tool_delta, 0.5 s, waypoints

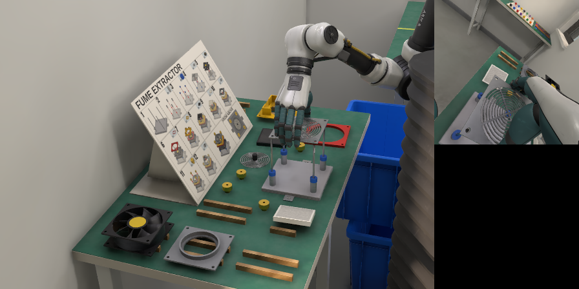R 162 746 1326, 4 100 -3, -36 -1 -93, 96, tips 15 -20 119, 22 112 120, 4 112 122, -12 111 120, -28 105 102. Base. Camera 893, -3 50 86, 100 6 0

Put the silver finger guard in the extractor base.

R498501502499497501500t499505501i500492503m500500500r500494502l500502499 B500500500
